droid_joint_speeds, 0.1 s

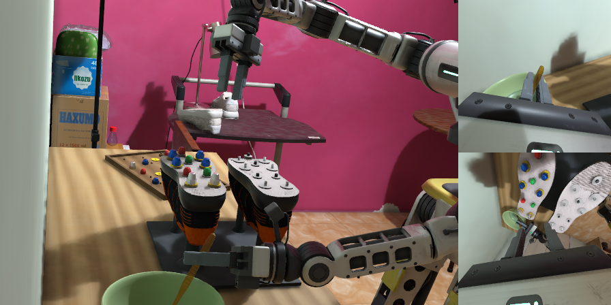R joints 104 16 -96 56 -65 72 -86, 604 -32 1136, 18 43 -88, -79 -47 -39, 40. L joints 39 22 -37 45 -142 -15 -26, 717 261 908, 99 -15 -2, -15 -88 -45, 8. Torso joints 460. Base. Camera 920 1096 1350, -27 -92 -28, -96 24 12

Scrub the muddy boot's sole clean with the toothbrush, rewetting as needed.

[0.00, 0.00, 0.00, 0.00, 0.00, 0.00, 0.00, 0.64, 0.00, 0.00, 0.00, 0.00, 0.00, 0.00, 0.00, 1.00, 0.000, 0.000, 0.000, 0.00]
